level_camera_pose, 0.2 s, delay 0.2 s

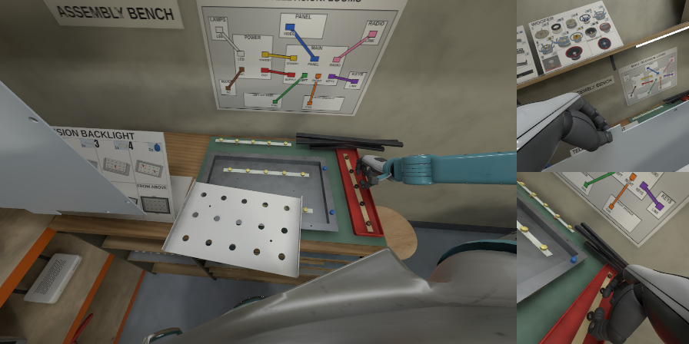R 348 548 397, -8 100 3, 0 -3 100, 11, tips 17 28 106, 17 66 108, 6 43 74. L -449 51 177, 40 91 13, 0 15 -99, 0, tips 14 -42 124, 20 -52 125, 4 -53 125. Base. Head -20 52. Camera 619, 0 79 62, 100 0 0
R587637349492600503500497600011t500500500i500500500m500500500 L388513294540591513500515401000t500500500i500500500m500500500 B500500500 E500500

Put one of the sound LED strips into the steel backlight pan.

R574626357495600504481495598011t500499500m500501501 Lt502474488i500520490m500508496 E501500
